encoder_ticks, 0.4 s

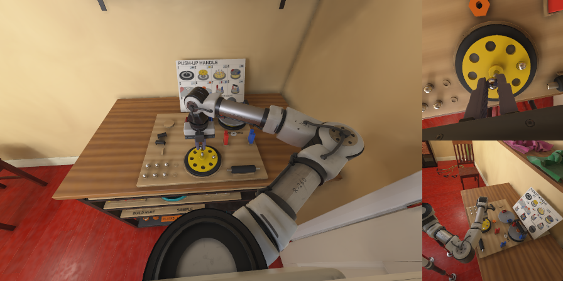R joints 62 98 -83 125 -80 91 -116, 628 11 110, 0 1 -100, -1 -100 -1, 15. Torso joints 607. Base. Head -4 49. Camera 248 -6 577, 66 -5 -75, -7 -100 0
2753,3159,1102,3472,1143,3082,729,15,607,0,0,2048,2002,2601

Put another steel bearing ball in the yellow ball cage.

2785,3112,1021,3428,1057,3047,647,0,607,0,0,2048,2002,2600
